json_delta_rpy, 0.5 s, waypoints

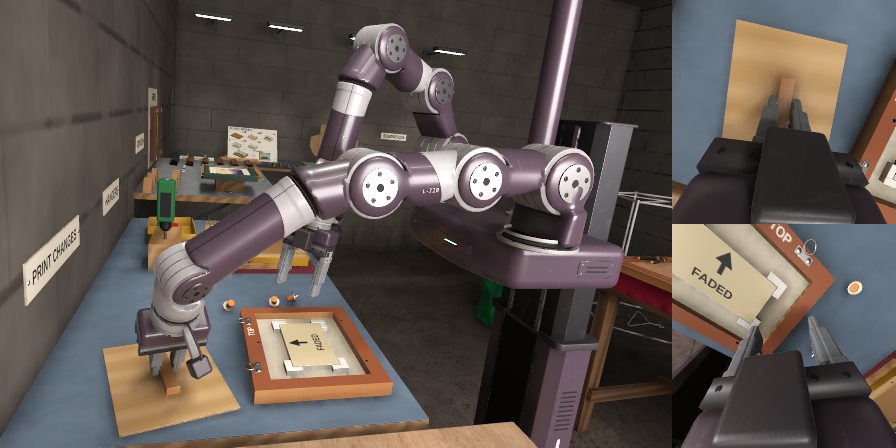R 412 -48 970, 20 4 -98, 76 -64 13, 67. L 652 123 902, 14 -51 -85, -97 -26 0, 20. Base. Camera 604 846 1310, -27 -94 -22, -96 26 10

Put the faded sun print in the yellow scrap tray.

{"right": {"position": {"x": 2.1, "y": 47.1, "z": 6.2}, "rotation": {"roll": 9.5, "pitch": -7.0, "yaw": 17.4}, "grip": 0.90}, "left": {"position": {"x": -5.3, "y": 0.2, "z": 28.0}, "rotation": {"roll": 0.0, "pitch": -0.1, "yaw": 0.0}, "grip": 0.52}}
